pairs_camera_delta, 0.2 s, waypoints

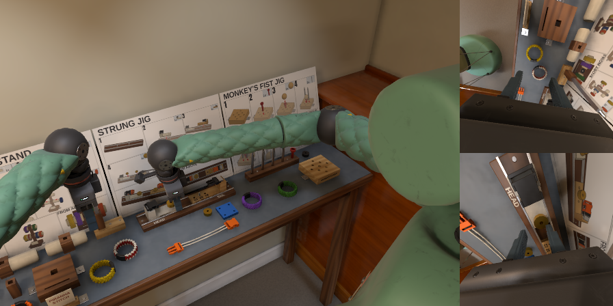R -167 152 1189, 8 70 71, -37 -64 67, 39. L -345 159 934, 2 81 58, -51 -49 71, 54. Camera 871, -2 -81 -58

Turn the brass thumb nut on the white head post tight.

R: position x=+6 y=+11 z=-10 rotation rx=-0.3 ry=+0.4 rz=-0.3 grip=-1 | L: position x=+0 y=+0 z=+0 rotation rx=+0.0 ry=+0.1 rz=+0.0
